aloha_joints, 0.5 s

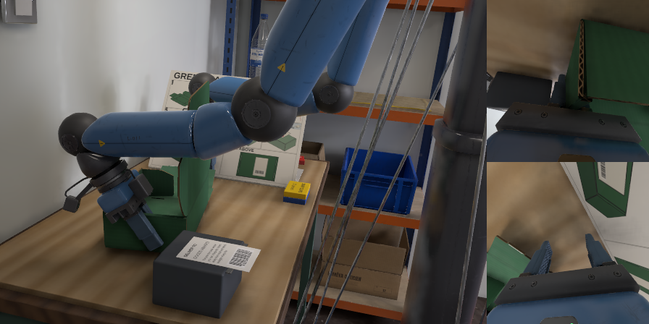R joints 4 5 88 0 -92 -160, 464 -246 43, 0 0 -100, -41 -91 0, 66. L joints -2 16 66 10 -115 -169, 405 169 47, -55 -14 -82, 14 -99 7, 14. Torso joints 786. Base. Camera 85 901 437, 21 -93 -28, -97 -24 7
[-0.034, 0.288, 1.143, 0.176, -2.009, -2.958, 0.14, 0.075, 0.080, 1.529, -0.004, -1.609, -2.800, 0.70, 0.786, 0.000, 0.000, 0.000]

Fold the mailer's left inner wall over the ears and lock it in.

[-0.085, 0.341, 1.017, 0.119, -1.975, -2.888, 0.04, -0.082, 0.067, 1.696, 0.002, -1.764, -2.839, 0.72, 0.786, 0.000, 0.000, 0.000]
